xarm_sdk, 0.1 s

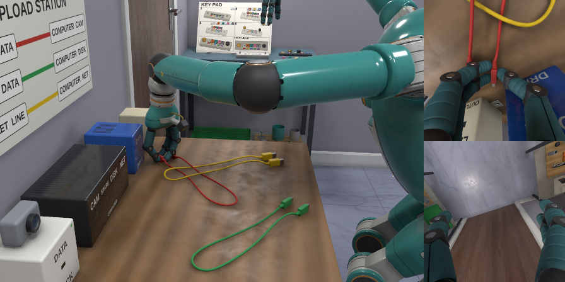R 527 -342 299, 0 0 -100, 0 100 0, 126, tips 0 -75 146, 12 74 147, -12 74 147. L 627 300 19, 13 -9 -99, 38 93 -4, 6, tips 0 11 147, 12 -11 147, -12 -11 148. Base. Camera 116 1188 474, 36 -85 -38, -92 -39 1
right.set_servo_cartesian([527.0, -341.7, 299.3, 180.0, 0.0, 180.0])
right.set_gripper_position(850)
right.move_thumb(0.0, -74.9, 145.6)
right.move_index(11.5, 73.6, 146.7)
right.move_middle(-11.5, 73.6, 146.7)
left.set_servo_cartesian([626.7, 300.1, 19.2, -177.9, 9.1, 158.3])
left.set_gripper_position(39)
left.move_thumb(0.0, 11.4, 146.8)
left.move_index(11.5, -11.4, 147.3)
left.move_middle(-11.5, -11.5, 147.7)
base.move(0.0, 0.0, 0.0)

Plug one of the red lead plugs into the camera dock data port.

right.set_servo_cartesian([527.4, -341.4, 299.1, 180.0, 0.0, 180.0])
left.set_servo_cartesian([627.1, 300.9, 17.5, -178.0, 9.1, 158.3])
left.set_gripper_position(0)
left.move_thumb(0.0, -2.6, 138.8)
left.move_index(11.5, -1.4, 142.3)
left.move_middle(-11.5, -0.5, 141.7)
base.move(0.0, 0.1, 0.0)
